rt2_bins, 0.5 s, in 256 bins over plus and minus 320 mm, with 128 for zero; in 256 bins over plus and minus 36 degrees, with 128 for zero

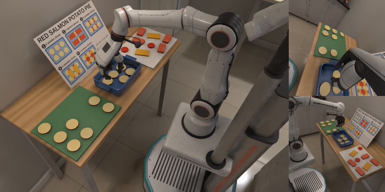R 525 -1 110, -7 -20 -98, 56 80 -21, 22, tips 21 36 176, 22 97 178, 8 62 105, -14 57 93, -30 55 85. Base. Camera 97 678 909, 23 -59 -77, -92 -39 3

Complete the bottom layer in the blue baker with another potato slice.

0 137 184 117 148 121 173 226 128 130 128 128 125 128 128 128 128 128 128 128 128 128 128 128 128 128
